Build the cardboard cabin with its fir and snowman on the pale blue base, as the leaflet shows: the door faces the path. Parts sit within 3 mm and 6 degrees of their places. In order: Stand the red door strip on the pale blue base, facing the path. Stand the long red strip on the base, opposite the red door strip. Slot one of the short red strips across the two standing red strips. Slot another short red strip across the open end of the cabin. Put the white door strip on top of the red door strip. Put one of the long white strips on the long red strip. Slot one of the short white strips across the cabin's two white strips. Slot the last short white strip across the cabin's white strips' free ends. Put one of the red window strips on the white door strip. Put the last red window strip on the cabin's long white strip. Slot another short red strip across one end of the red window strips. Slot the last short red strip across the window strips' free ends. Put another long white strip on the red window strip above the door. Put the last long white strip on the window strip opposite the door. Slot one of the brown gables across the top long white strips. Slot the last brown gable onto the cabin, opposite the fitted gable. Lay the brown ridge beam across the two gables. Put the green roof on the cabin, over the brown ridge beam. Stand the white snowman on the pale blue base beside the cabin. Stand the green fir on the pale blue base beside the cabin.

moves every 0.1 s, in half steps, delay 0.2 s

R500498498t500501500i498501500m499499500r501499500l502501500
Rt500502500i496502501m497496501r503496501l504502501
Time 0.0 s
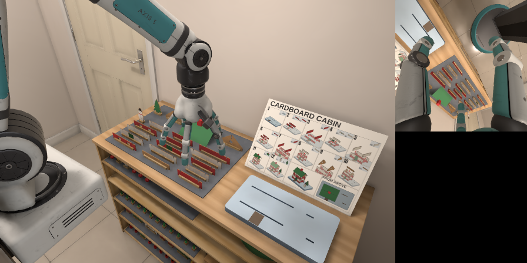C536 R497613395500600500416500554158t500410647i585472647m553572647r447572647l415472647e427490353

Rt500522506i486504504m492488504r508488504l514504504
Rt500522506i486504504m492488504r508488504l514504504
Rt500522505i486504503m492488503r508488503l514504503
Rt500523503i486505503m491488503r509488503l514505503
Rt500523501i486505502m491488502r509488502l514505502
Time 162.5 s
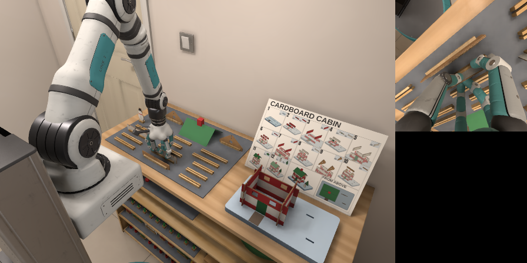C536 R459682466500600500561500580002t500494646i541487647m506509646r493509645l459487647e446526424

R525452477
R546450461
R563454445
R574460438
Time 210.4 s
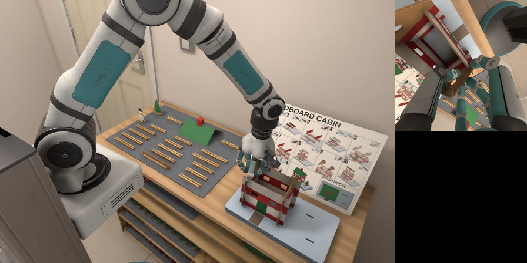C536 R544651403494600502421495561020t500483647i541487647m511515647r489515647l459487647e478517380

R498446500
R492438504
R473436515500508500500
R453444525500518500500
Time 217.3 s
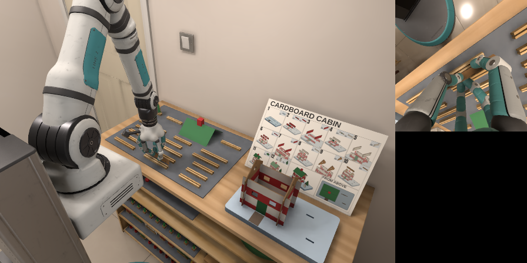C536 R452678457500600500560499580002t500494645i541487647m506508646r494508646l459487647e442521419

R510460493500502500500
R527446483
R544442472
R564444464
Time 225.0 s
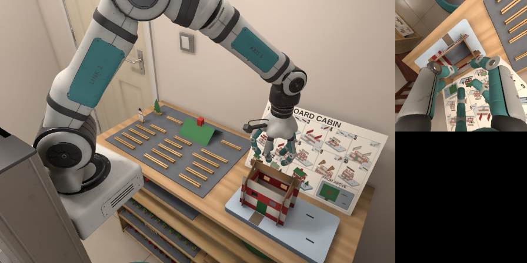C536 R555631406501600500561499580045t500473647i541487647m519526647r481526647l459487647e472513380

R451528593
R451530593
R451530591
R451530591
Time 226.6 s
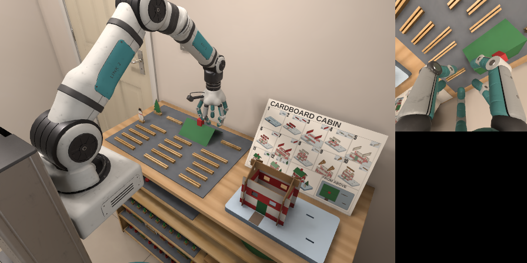C536 R512656490500600499561501579045t500473647i541487647m519526647r481526647l459487647e465535423

R462530570
R473528551
R484522529
R491516514
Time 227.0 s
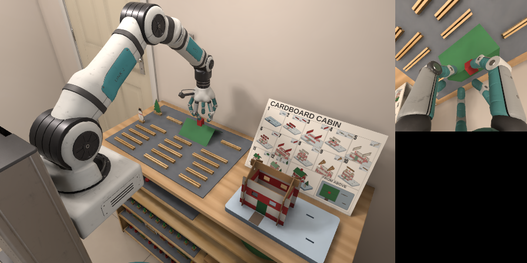C536 R502664508500600499561501579045t500473647i541487647m519526647r481526647l459487647e463546433

R498508502
R500502498502498500500
hold
hold
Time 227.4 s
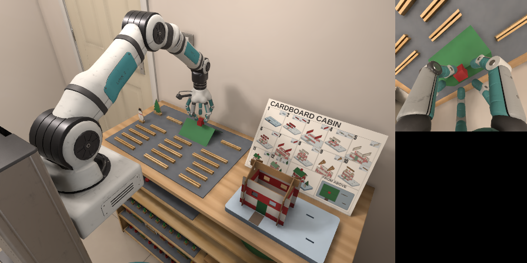C536 R501667511500600499561500580045t500473647i541487647m519526647r481526647l459487647e462549435

hold
hold
R502496496
R504496496
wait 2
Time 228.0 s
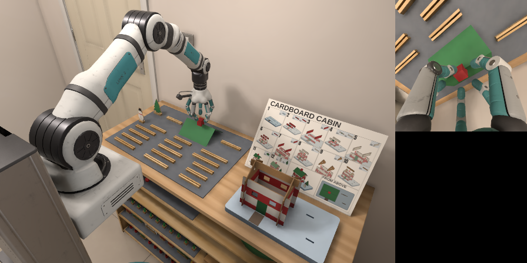C536 R501667511500600500560500580045t500473647i541487647m519526647r481526647l459487647e463548434

hold
R500506498
R500512498
R500518496
R500520496
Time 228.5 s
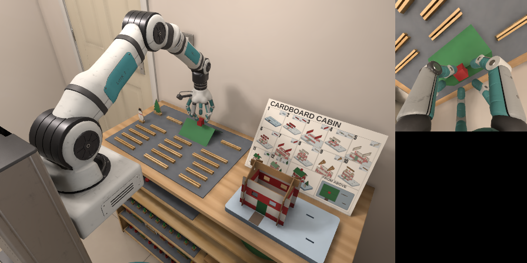C536 R501668511500600500560500580045t500473647i541487647m519526647r481526647l459487647e463549435

R500516496
R500508498
hold
hold
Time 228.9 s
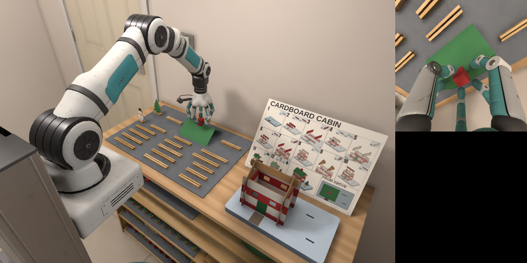C536 R501672511500600500560500580045t500473647i541487647m519526647r481526647l459487647e463551436

hold
Rt500508500m497495501r503495501
hold
Rt500507500m497495501r503495501
Rm495494499r504494500
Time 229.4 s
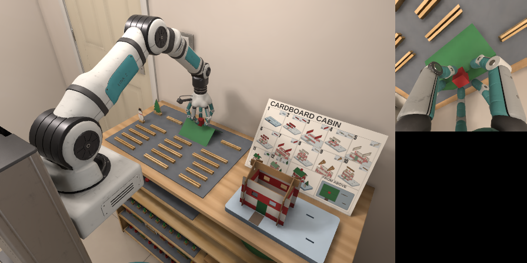C536 R501672511500600500560500580037t500479647i541487647m517523648r483524648l459487647e463551436

Rm496495499r504494499
hold
Rm497496499r503496499
Rt500502499m495494498r504495498
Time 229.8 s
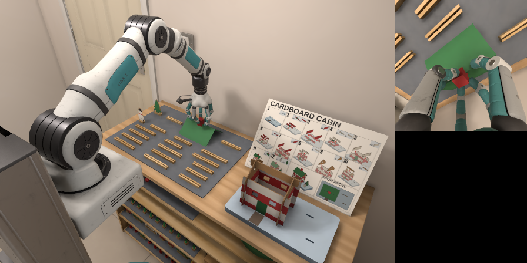C536 R501672511500600500560500580027t500481647i541487647m514519648r486518647l459487647e463551436

Rt500503499m494493497r505494497
Rt500505498m494492496r505494496
Rt500506497m495492495
Rt500508497m496494496
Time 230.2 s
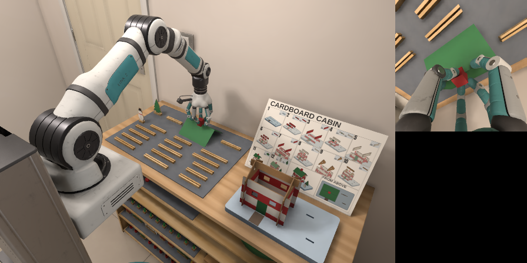C536 R501672511500600500560500580023t500480647i541487647m511517647r489516646l459487647e463551436

R502496496
R502480494
R503462490
R505446476
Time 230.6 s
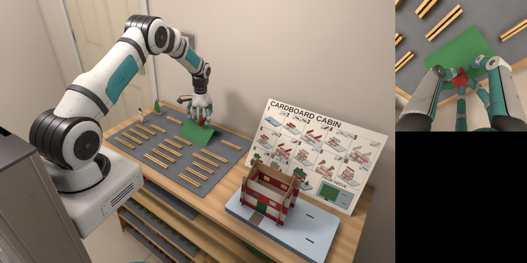C536 R501671511500600500560500580023t500480648i541487647m511517647r490516646l459487647e463550435

R508438460
R513434439
R518436421
R521440411
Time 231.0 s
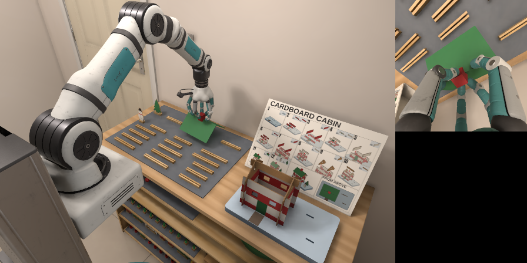C536 R503658503500600500560500580023t500480648i541487647m511517647r490516646l459487647e462538428

R521446409
R521450407
R523450405498502500500
R523450405
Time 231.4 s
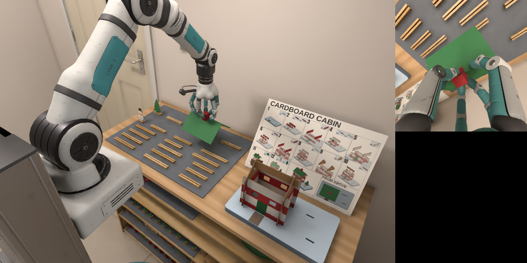C536 R508646483500600501560499580023t500480648i541487647m511517647r490516646l459487647e461524414

R523450407
R527454407
R531456406
R533458406
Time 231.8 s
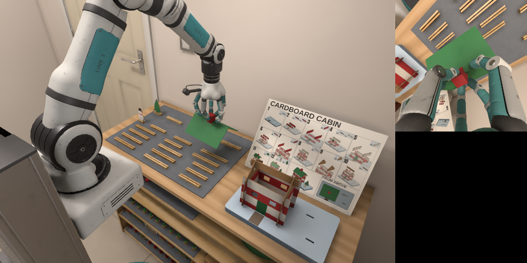C536 R513636463500600500561499579023t500480648i541487647m511517647r490516646l459487647e459513400

R537460406
R543466408
R547470408
R553476411
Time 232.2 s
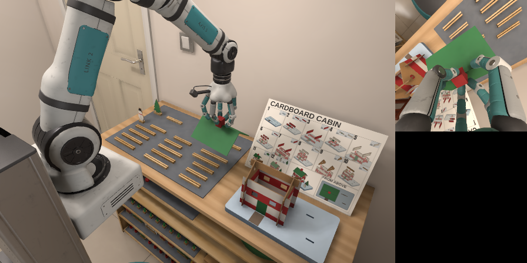C536 R522628442500600500561499580023t500480648i541487647m511517647r490516646l459487647e457508388

R559480413
R565486415
R567492418
R570498422
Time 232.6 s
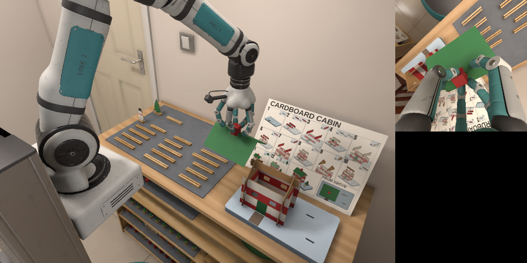C536 R535623423500600500561500580023t500480648i541487647m511517647r490516646l459487647e459507381

R572502424
R574508426
R570518430
R553528445
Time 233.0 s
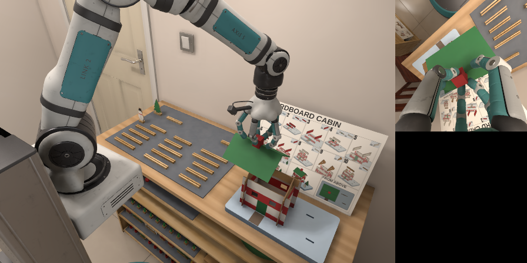C536 R551624407500600500561500580023t500480648i541487647m511517647r490516646l459487647e468510378

R534534462
R517530481
R504520492
R498508498
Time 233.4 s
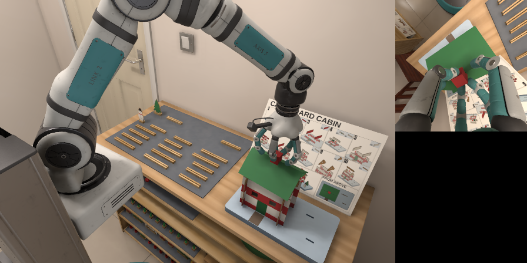C536 R560631398500600500561500580023t500480648i541487647m511517647r490516646l459487647e476515376

hold
hold
hold
hold
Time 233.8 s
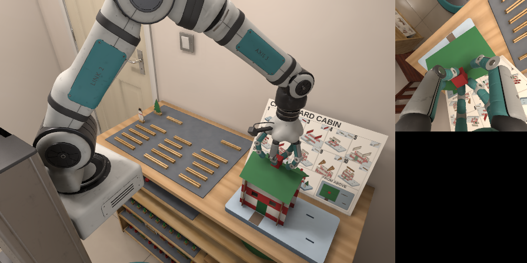C536 R560632398500600500561500579023t500480648i541487647m511517647r490516646l459487647e476515376

hold
R496498500
hold
R496498500
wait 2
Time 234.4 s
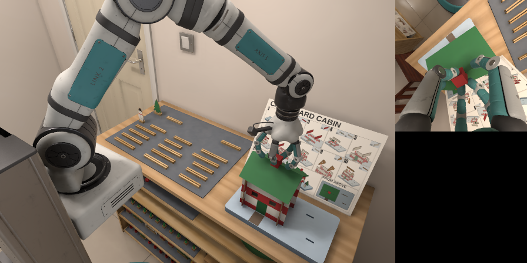C536 R560633398500600500561500579023t500480648i541487647m511517647r490516646l459487647e476515376

hold
R498498500498496502500
R498498502494490506500
R498502502492488506500
R498506502
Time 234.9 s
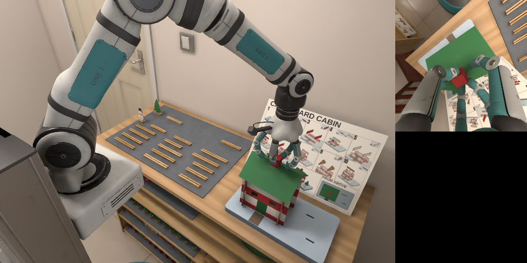C536 R560632398498600498558503582023t500480648i541487647m511517647r490516646l459487647e477516377

R498508500
R498508498
R498510498
R498510500
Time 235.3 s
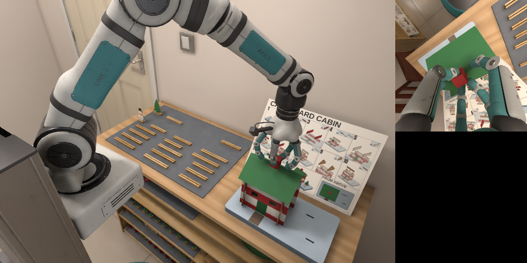C536 R560635399497600495555506583023t500480648i541487647m511517647r490516646l459487647e479517378

R498510500
R498508500
hold
R498500498
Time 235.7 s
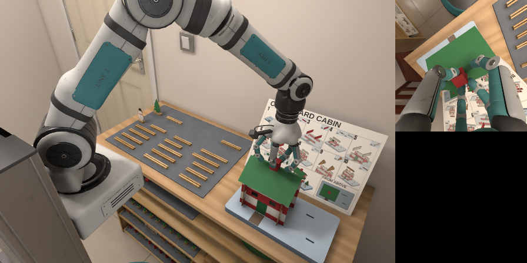C536 R560637399497600495555506583023t500480648i541487647m511517647r490516646l459487647e480518378

hold
hold
hold
Rt500492499m503505500r497505500
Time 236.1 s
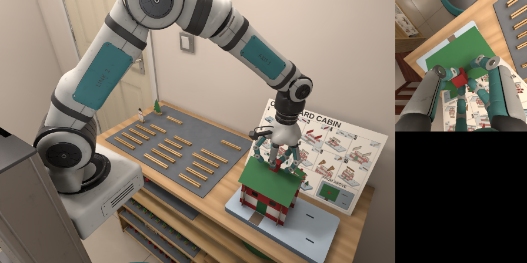C536 R560637399497600495555505583023t500480648i541487647m511517647r490516646l459487647e480518378

Rt500492498
Rt500492498m503505499r497505499
Rt500494500m504504499r496504499
Rt500499501m505505500r495505500
Rt500501501m505505501r494506502
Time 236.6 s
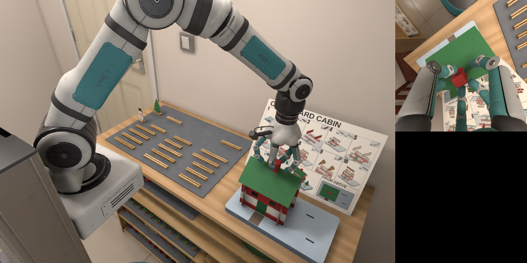C536 R560637399497600495555505583036t500472646i541487647m514521646r486520645l459487647e480518378

hold
Rt500502500
hold
hold
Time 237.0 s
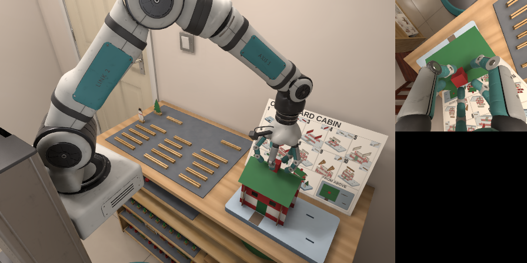C536 R560637399497600495555505583045t500473647i541487647m519526647r481526647l459487647e480518378

R496478500
R494458502
R481448515
R466450532
R445470553
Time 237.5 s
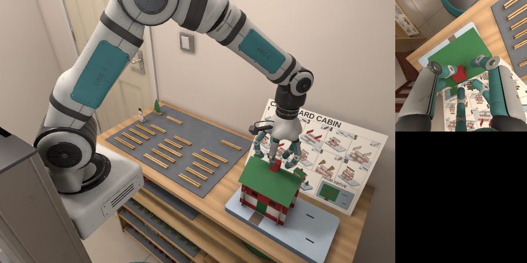C536 R558630400497600495555505583045t500474647i541487647m519526647r481526647l459487647e476515378

R428492568
R420508576502502500500
R420516576
R422520576
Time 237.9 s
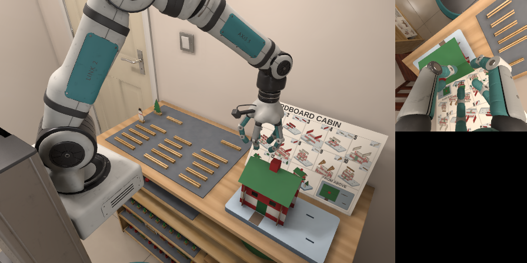C536 R544627414498600496556505583045t500474647i541487647m519526647r481526647l459487647e467511382

R422520576
R422522574502502500500
R422522574
R424520574
